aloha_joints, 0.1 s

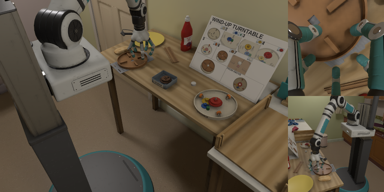R joints -34 57 91 0 32 42, 532 318 34, 0 0 -100, 99 -14 0, 84, tips 0 -50 147, 48 -16 146, 30 40 146, -29 41 147, -48 -16 147. Torso joints 706. Camera -94 -761 773, 38 66 -65, 84 -54 -7
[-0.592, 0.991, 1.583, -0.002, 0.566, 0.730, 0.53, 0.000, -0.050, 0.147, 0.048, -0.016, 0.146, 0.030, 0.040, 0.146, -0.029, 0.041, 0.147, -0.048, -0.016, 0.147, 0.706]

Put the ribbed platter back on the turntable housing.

[-0.590, 1.016, 1.568, -0.002, 0.556, 0.728, 0.41, 0.000, -0.039, 0.147, 0.037, -0.012, 0.146, 0.023, 0.031, 0.146, -0.022, 0.032, 0.147, -0.037, -0.012, 0.147, 0.706]
